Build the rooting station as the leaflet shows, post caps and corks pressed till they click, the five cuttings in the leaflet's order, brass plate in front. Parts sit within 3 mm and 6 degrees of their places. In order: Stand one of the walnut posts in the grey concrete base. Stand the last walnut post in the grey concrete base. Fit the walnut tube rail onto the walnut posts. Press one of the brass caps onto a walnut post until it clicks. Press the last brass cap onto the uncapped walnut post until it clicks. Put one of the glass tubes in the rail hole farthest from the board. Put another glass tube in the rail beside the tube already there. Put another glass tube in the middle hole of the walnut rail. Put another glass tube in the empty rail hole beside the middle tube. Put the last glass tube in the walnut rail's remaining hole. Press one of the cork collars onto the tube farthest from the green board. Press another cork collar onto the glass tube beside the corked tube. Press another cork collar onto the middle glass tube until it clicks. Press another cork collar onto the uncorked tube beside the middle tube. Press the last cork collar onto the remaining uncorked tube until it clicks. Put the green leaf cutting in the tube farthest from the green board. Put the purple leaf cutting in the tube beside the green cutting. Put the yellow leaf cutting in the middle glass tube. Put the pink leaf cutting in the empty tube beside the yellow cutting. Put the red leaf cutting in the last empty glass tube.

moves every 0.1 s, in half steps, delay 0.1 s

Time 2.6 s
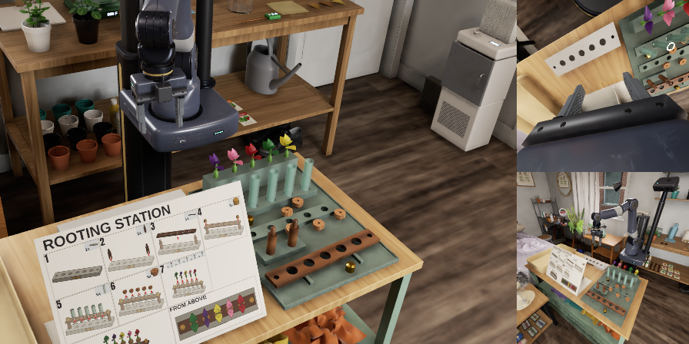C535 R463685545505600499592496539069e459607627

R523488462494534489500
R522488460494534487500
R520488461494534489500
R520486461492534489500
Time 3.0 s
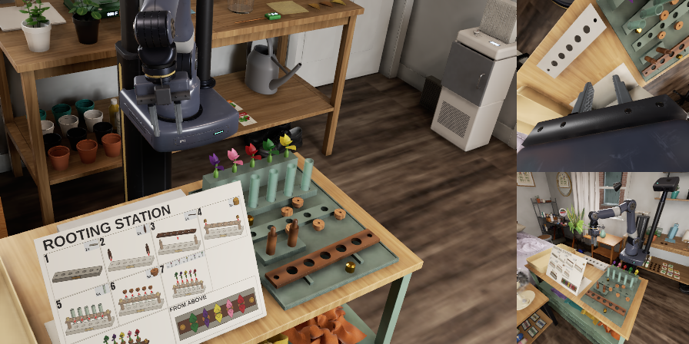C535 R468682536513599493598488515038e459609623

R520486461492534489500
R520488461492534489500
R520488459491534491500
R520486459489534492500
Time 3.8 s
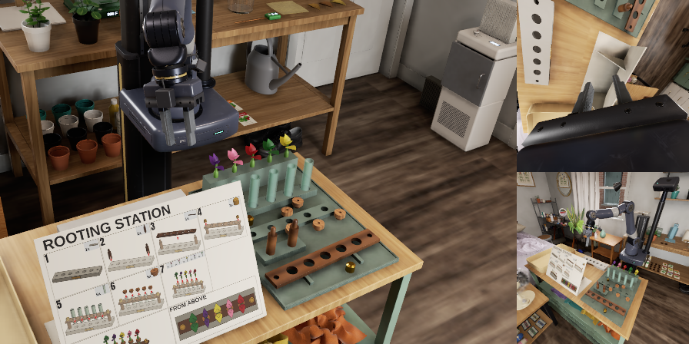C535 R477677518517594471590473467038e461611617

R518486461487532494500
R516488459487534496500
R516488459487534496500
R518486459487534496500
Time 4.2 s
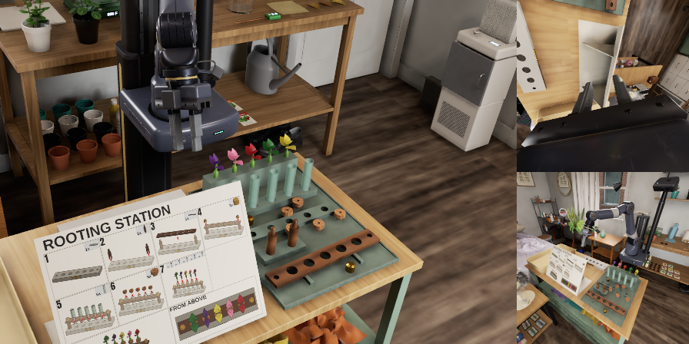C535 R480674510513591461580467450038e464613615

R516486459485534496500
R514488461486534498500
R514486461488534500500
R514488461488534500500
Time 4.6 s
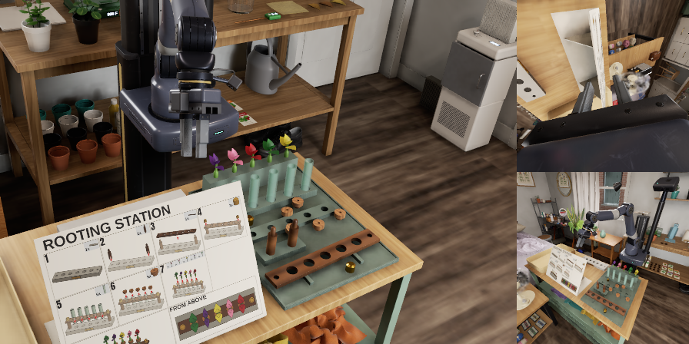C535 R484671500502586449562458433038e467615612

R514488459486534500500
R512488462486534502500
R514490461486534502500
R514490461488534502500
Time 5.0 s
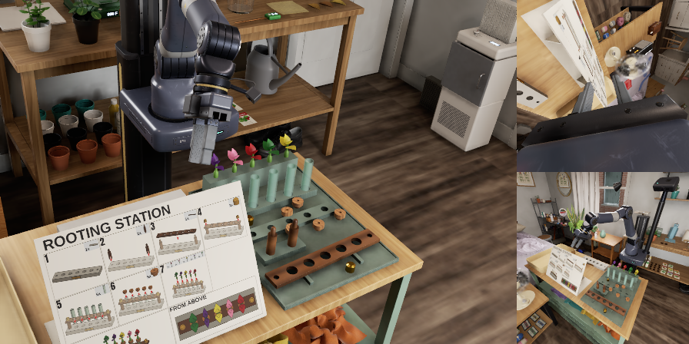C535 R488669491488581442544452424038e473620605

R516490459488530504500
R518494457490524503500
R518498459492518503500
R513504468496510503500
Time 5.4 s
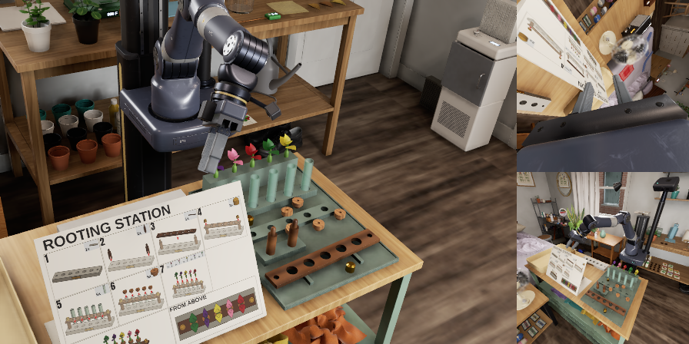C535 R492667481473575440527446420038e480629596

R509508480498504500500
R503506491
hold
hold
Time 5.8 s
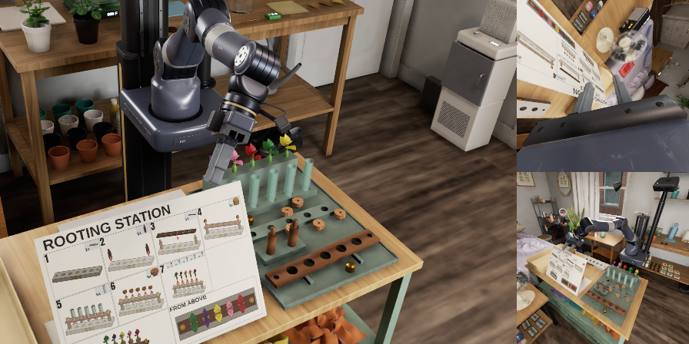C535 R494668476470574440523445420038e483637589

hold
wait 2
R498496502
hold
hold
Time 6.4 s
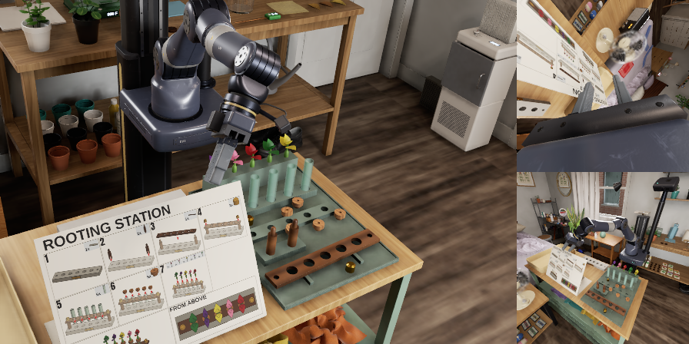C535 R494668476470574440524445420038e483637589

hold
R503490508
R511484517500498500500
R525490533504494499500
R539502545508488497500
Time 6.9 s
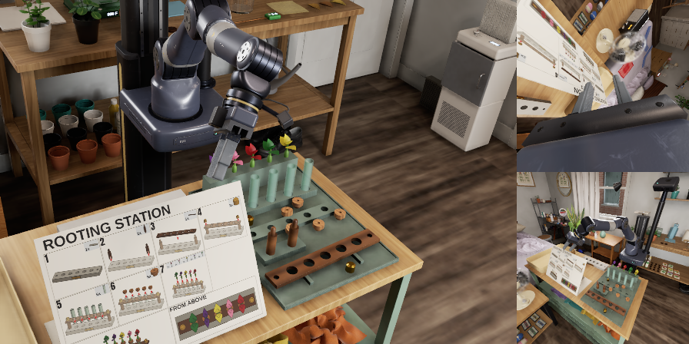C535 R496666478470574440525445420038e483636591

R548514553513482494500
R549522557517476493500
R549528557519472495500
R547530556519472495500
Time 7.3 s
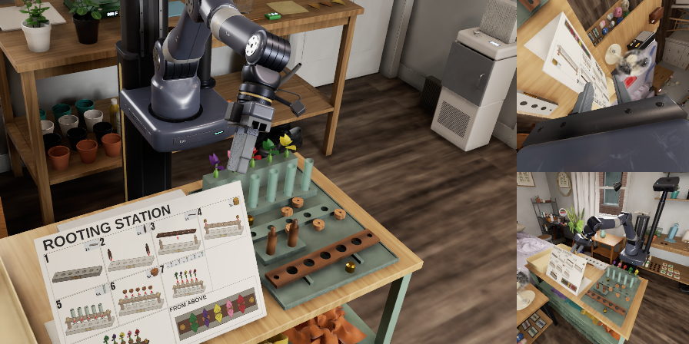C535 R506670490482581444535452419038e483628598

R545530554521472495500
R543532554522472497500
R543536554522470497500
R540542551520470499500
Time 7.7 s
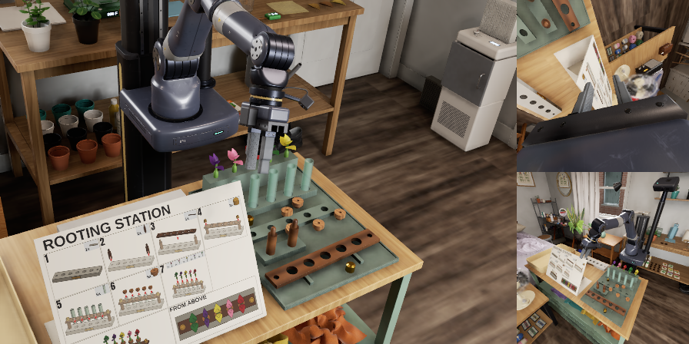C535 R516678501495589455551464422038e484624603

R535546545520472499500
R533552544522472501500
R528558540522472501500
R526562537521470503500
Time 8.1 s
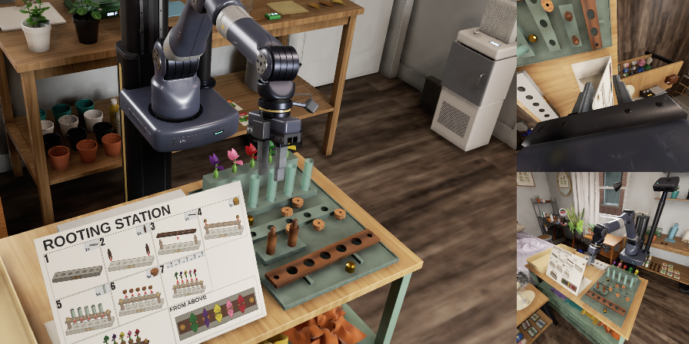C535 R524689511503595470567476430038e485625603

R519564532521472503500
R516566528521472505500
R511566523519472505500
R509568521519472505500
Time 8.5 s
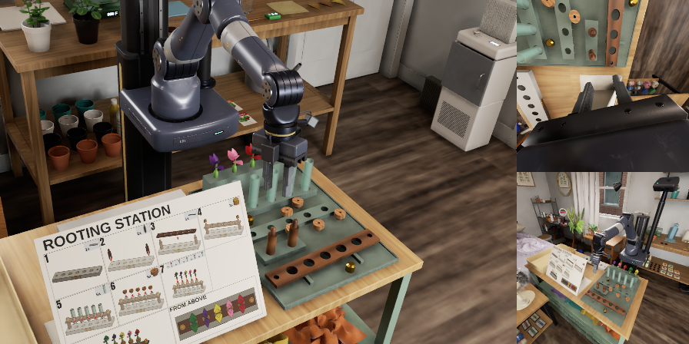C535 R529703517504599486582488444038e488629599

R505570518517474506500
R502570514515478506500
R501564508511484504500
R499554504505492503500
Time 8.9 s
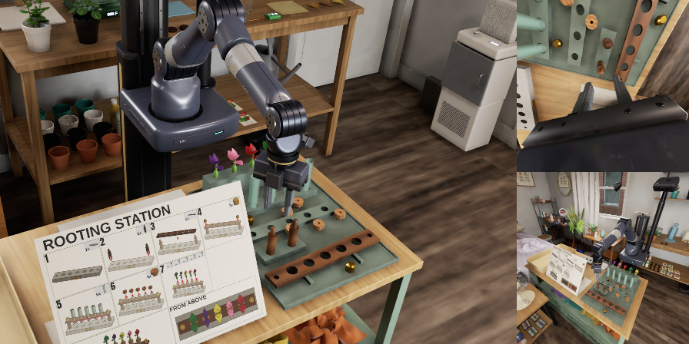C535 R530719520501600499591499459038e492637593

R498542502
R498528502500498500500
R498514502
hold
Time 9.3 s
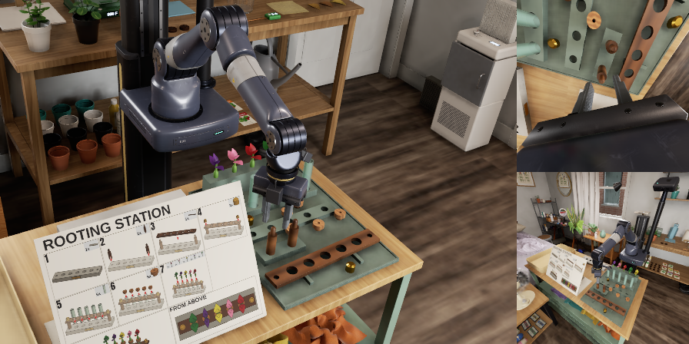C535 R530727520500600500592500461038e493641591

hold
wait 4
R496510501500502500500
R494522501
R494536501
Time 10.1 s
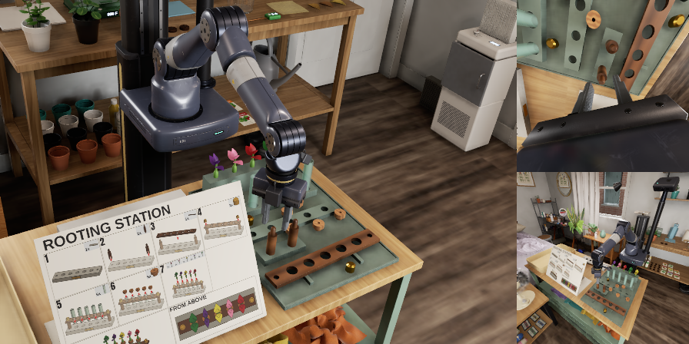C535 R530729520500600500592500461038e493642590

R496542501
R498542502
R498534502
R498526502
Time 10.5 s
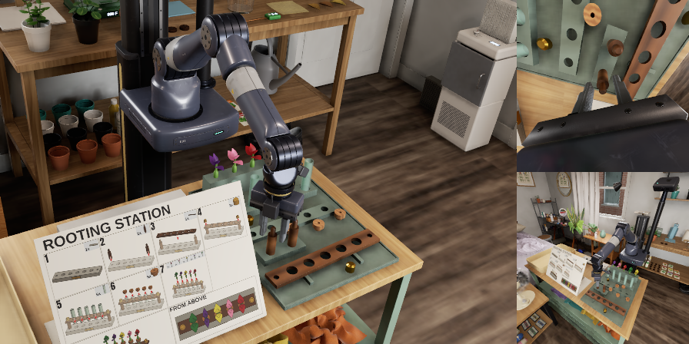C535 R529738520500600500592500461038e494645588

R498518500
hold
hold
hold
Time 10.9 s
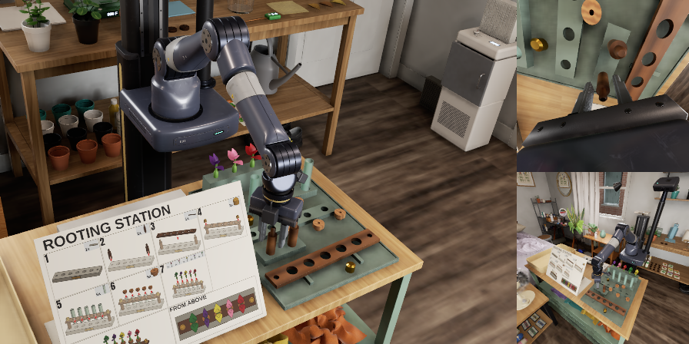C535 R529741520500600500592500461038e494647587

R498500500500500500462
hold
hold
R500498502
hold
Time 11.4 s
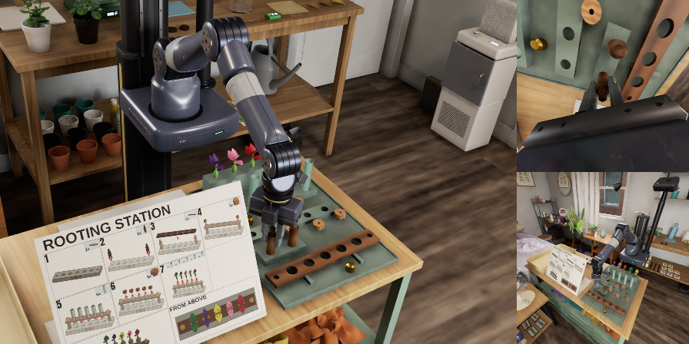C535 R529741520500600500592500461021e494647587

hold
hold
hold
R498482500
R498464500
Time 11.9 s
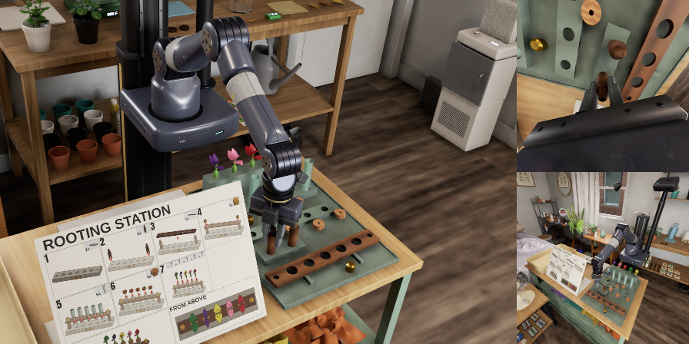C535 R529741520500600500592500461020e494647587

R496446503
R490440503
R473442508500496500500
R453452513500494500500
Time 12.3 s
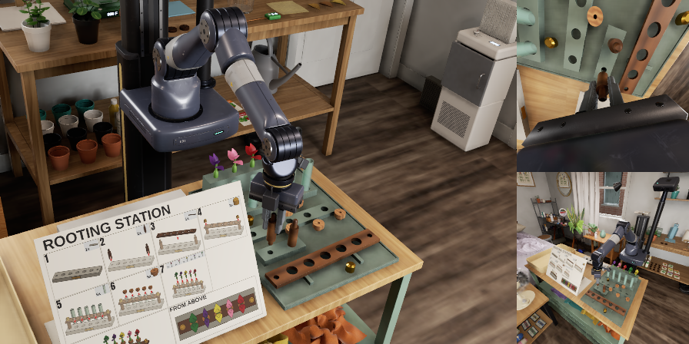C535 R528730521500600500592500461020e493642590

R432462520500490500500
R415472527500484500500
R403484529500478500500
R399492529500476502500
